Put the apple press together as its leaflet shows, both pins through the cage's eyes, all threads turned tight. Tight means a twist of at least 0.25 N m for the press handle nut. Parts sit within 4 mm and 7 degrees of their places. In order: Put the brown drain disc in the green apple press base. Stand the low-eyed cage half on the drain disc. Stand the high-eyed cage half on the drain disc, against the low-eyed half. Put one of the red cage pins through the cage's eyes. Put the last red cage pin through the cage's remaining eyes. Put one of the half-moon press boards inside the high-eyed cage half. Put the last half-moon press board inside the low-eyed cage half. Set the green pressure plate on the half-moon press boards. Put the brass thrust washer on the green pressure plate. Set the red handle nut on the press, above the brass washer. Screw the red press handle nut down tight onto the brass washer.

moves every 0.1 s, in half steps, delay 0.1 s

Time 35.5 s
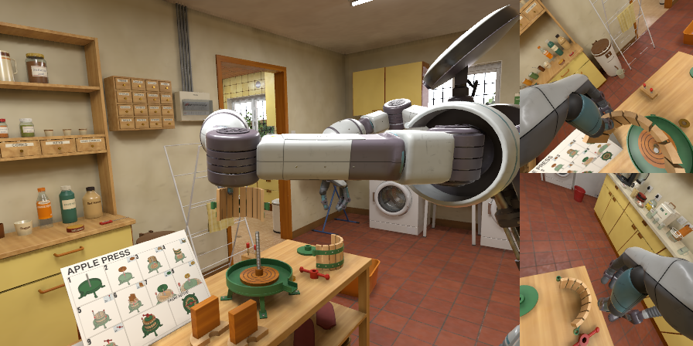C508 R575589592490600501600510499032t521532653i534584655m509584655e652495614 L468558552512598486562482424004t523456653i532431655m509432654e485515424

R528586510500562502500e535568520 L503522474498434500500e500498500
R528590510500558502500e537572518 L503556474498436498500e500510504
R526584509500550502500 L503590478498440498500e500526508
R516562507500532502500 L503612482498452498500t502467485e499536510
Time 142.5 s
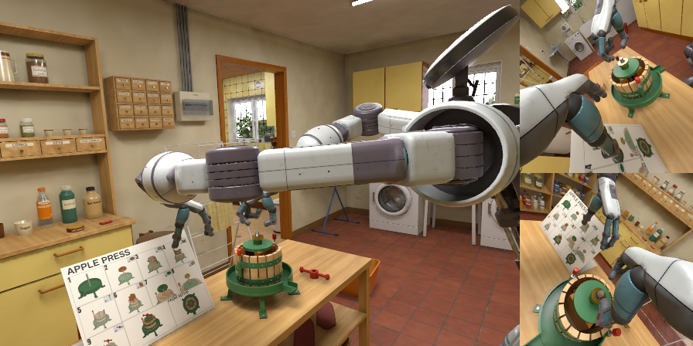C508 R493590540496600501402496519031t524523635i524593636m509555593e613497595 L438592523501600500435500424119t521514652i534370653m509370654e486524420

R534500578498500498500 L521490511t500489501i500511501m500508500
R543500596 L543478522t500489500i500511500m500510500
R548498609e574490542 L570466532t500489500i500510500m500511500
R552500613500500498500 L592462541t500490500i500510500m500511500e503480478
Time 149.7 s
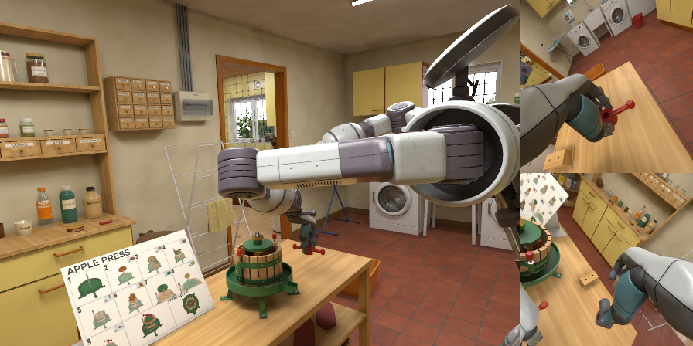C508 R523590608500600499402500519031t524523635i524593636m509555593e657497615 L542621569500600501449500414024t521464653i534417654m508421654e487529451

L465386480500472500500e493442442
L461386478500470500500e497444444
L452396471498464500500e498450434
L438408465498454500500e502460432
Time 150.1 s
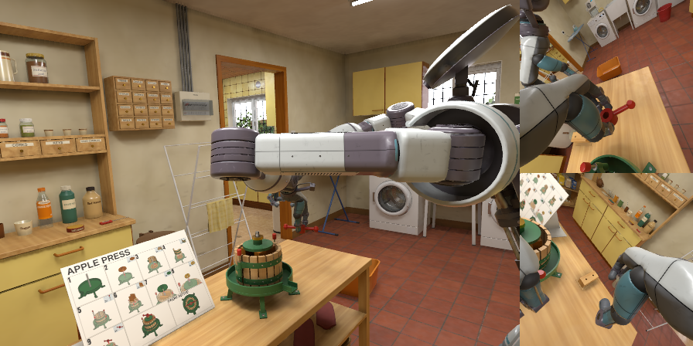C508 R523590608500600499402500519031t524523635i524593636m509555593e657497616 L534598564499600501469500405024t521464653i535417654m509421654e485516438

L426430458500444498500e504472426
L418454455500438500500e504486428
L417480451500436500500e505500438
L416490453500436500500e505506444
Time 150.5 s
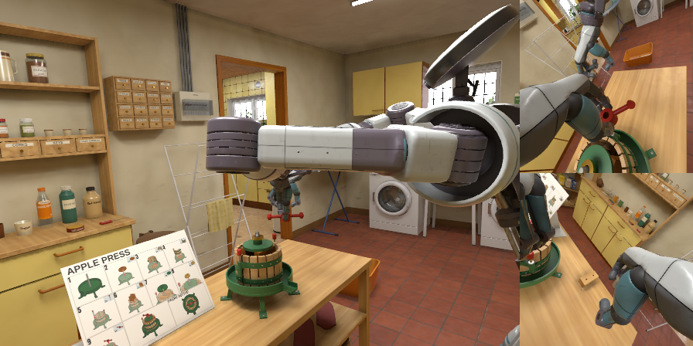C508 R523590608500600499402500519031t524523635i524593636m509555593e657497616 L518585555500600500511500401024t521464653i535417654m509421654e486510422

L416498455498438500500e504504456
L418500453498438500500e506504468
L422500456500440502500e505504476
L430500462500446502500e503502484
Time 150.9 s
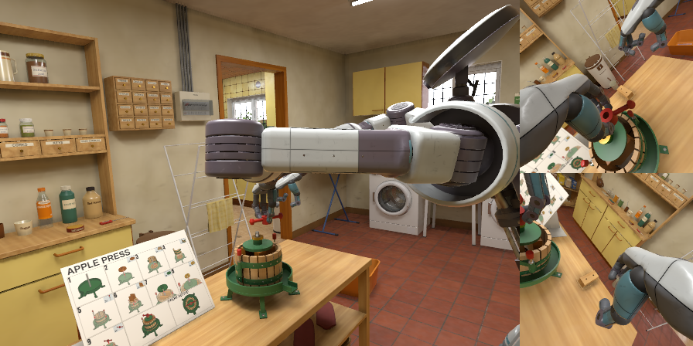C508 R523590608500600499402500519031t524523635i524593636m509555593e657497616 L500584546501600501555500416024t521464653i535417654m509421654e487511412

L448504469498460502500
L465500482498474502500
L484498493498488502500
L496502498498496500500
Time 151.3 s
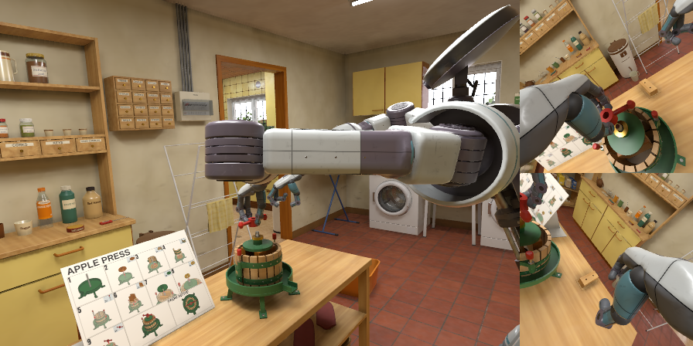C508 R523590608500600499402500519031t524523635i524593636m509555593e657497616 L490584540500600501575501434024t521464653i535417654m509421654e487512408

hold
hold
hold
L514506495502500502500
L525514489504500504500
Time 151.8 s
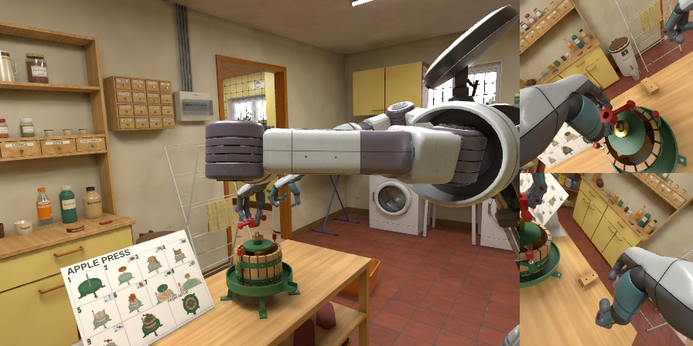C508 R523590608500600499402500519031t524523635i524593636m509555593e657497616 L490584540500600500576500435024t521464653i535417654m509421654e487512409

L521520489504500504500
L510520493
L504518496
L500510500
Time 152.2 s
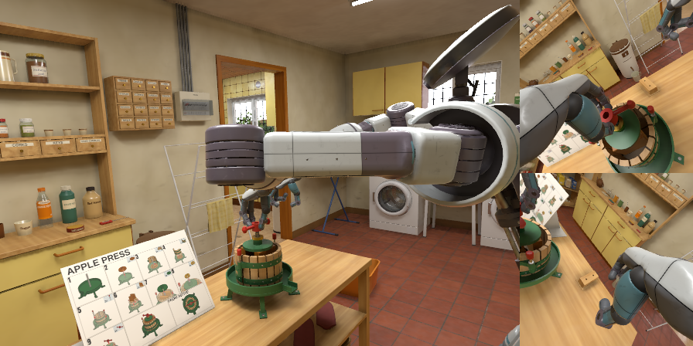C508 R523590608500600499402500519031t524523635i524593636m509555593e657497616 L493588538498600502576503435024t521464653i535417654m509421654e488514408

L500504500t504470489i496521493
hold
hold
hold
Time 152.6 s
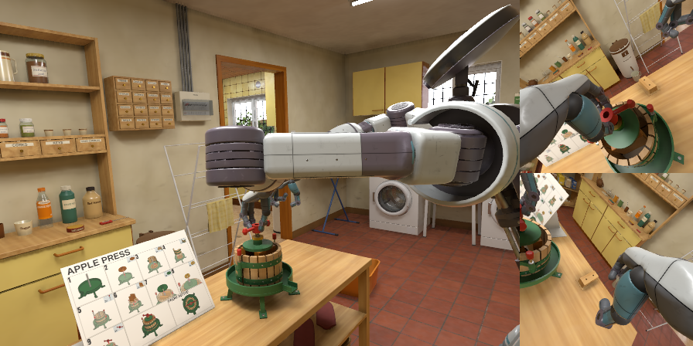C508 R523590608500600499402500519031t524523635i524593636m509555593e657497616 L493589538498600502576503435024t521463652i535416655m509421654e487515408

L500502500500516500500
L498502500500536500500e508498472
L498504500500554500500
L498504500502566500500
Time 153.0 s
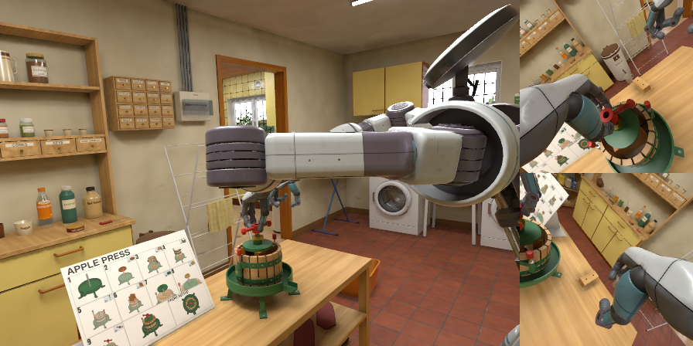C508 R523590608500600499402500519031t524523635i524593636m509555593e657497615 L493589538498600502563503423024t521463652i534416655m509421654e488515405

L498504500502568498500e508488468
L498504500500564498500
L498504500500558500500
L498502500500556500500e500498502
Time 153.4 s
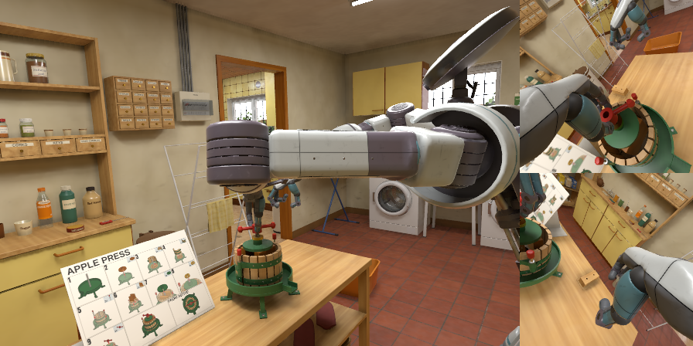C508 R524590608500600499402500519031t524523635i524593636m509555593e657498616 L493590538500600503520503402024t521463652i534416655m509421654e490513399

L500502500500556498500
L500504502500558498500
L500504500500560498500
L500504500500564500500
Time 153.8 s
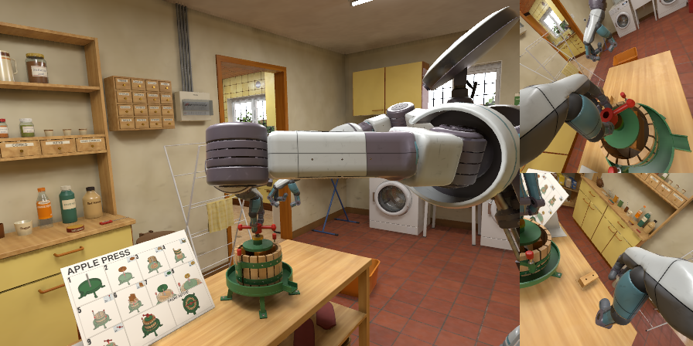C508 R523590608500600499402500519031t524523635i524593636m509555593e657498616 L492590539501600503478503402023t521462652i534416655m508421654e489514401

L500504500498570500500
L500504502498574498500
L500504502498578498500t505470490i496522493m500514494e488518575
L502504500498580500500
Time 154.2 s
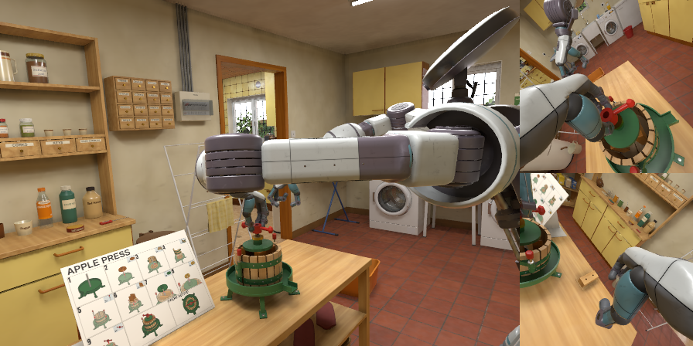C508 R523590608500600499402500519031t524523635i524593636m509555593e657498616 L492590539502600502433503426023t521462652i534416654m508421654e487518410

L502504500498580500500e493506586
L502504500498578500500
L502504500498578500500e497502592
L504504500498578500500
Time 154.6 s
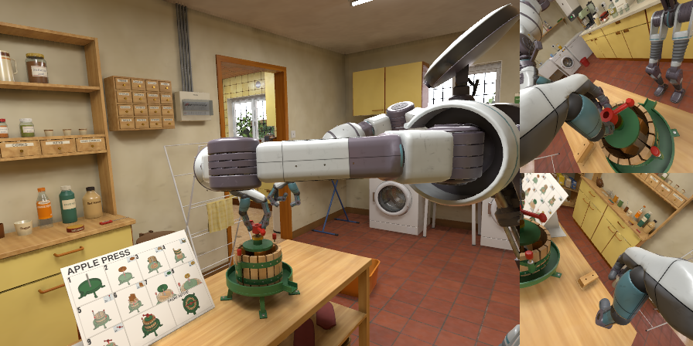C508 R523590608500600499402500519031t524523635i524593636m509555593e657497615 L492590540503600501403503475024t522463653i533416655m509421654e485520428

L502504498496564500500
L502504498496548500500e505498554
L502504496498526500500
L500504496498510502500
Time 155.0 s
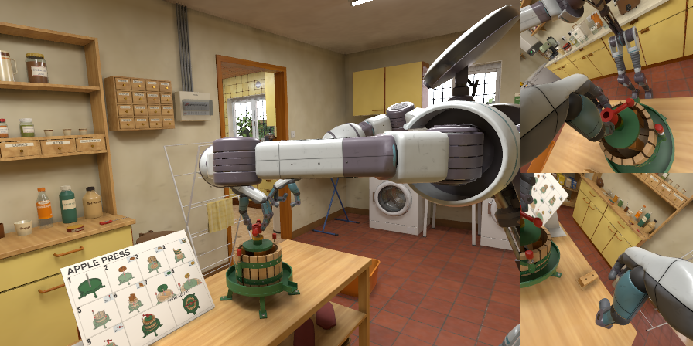C508 R523590608500600499402500519031t524523635i524593636m509555593e657497615 L493590541503600499402503518024t522463653i533416654m509422654e486521443

hold
L498504496498500500500
L498506496t502475492i498517495m500510496
Lt501490498i499507499m500504499
L500500496t500501500i499500500m500499500
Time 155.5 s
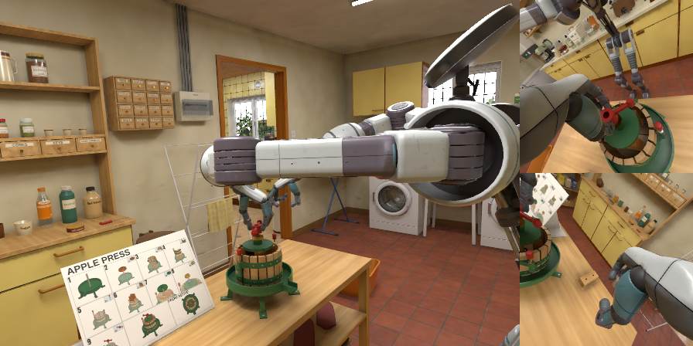C508 R523590608500600499402500519031t524523635i524593636m509555593e657497615 L493590541503600499402503519024t522463653i533416654m509422654e486520444

L498482496i500499500
L498458498498500496500t501500500
L494442502499500484500t501500500i500499500m500500499e502486508
L490446505497500474500t500502500i500498500m500499500e503494524
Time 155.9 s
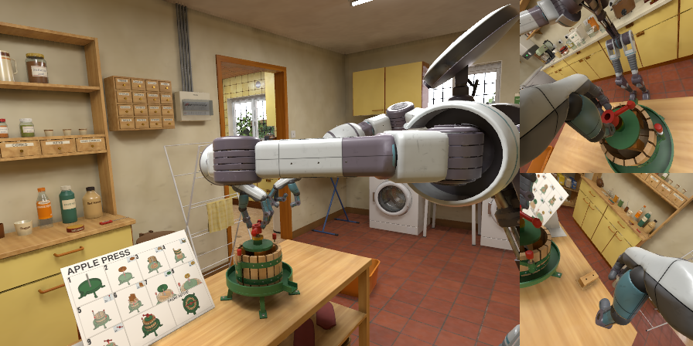C508 R523590608500600499402500519031t524523635i524593636m509555593e657497615 L493586540504600498402504519029t522466653i533414655m509419655e486520444

L492470506497500480500t500507500i500494500m500492500
Lt499510500i500491500m500489500
Lm500490500
Li500497500
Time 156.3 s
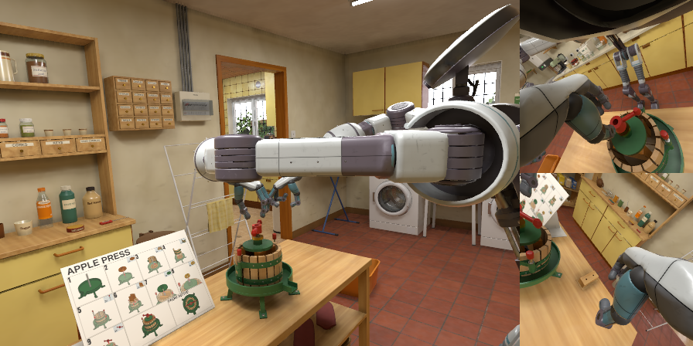C508 R523590608500600499402500519031t524523635i524593636m509555593e657497615 L492578541517599497403517519040t522472653i533409655m509413654e486519447

Lt500502500i500501500
Li500502500
Li500502500
L500502500
